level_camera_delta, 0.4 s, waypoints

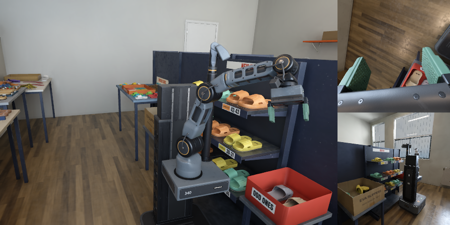R 413 210 711, -5 88 -48, -78 26 56, 92. Base. Camera 1375, 1 27 96, 100 -3 0

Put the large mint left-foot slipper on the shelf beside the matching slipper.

R500499501500500500500 B467500516
